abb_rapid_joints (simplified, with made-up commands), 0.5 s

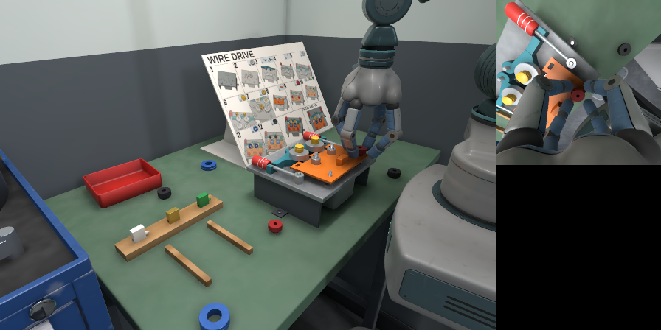R joints 90 -111 -9 139 0 50 -146, 279 -77 111, 0 0 -100, -98 21 0, 34, tips 0 -27 158, 26 0 158, 0 27 157, -26 0 158. Torso joints 573. Base. Camera 133 524 364, 52 -72 -45, -82 -58 -1
MoveAbsJ [89.5,-111.3,-9.2,139.3,-0.3,49.8,-145.8], v10, fine, tool0;
g_MoveTo 34.4;
Set_thumb [0.0,-26.8,157.6];
Set_index [26.4,0.0,157.6];
Set_middle [0.0,26.5,157.1];
Set_ring [-26.3,0.0,157.7];
Set_torso [572.8];
Set_base [0.0,0.0,0.0];

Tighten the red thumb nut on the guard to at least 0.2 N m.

MoveAbsJ [86.8,-109.3,-10.7,140.7,-0.3,50.0,-160.7], v30, fine, tool0;
g_MoveTo 8.2;
Set_thumb [0.0,-17.8,157.7];
Set_index [19.6,0.0,157.6];
Set_middle [0.0,17.6,157.8];
Set_ring [-16.0,0.0,157.8];
